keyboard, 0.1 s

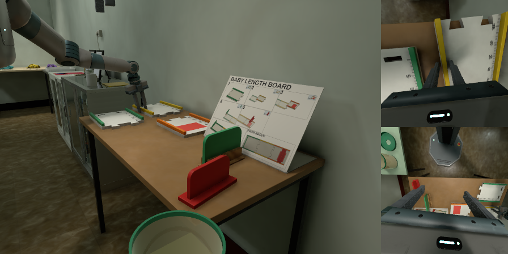R -239 -111 744, 0 100 0, -49 0 87, 128. L -289 359 1438, 17 97 15, 75 -23 62, 32. Base. Camera 383, 0 31 95, 100 -1 0

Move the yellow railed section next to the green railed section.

L> x31
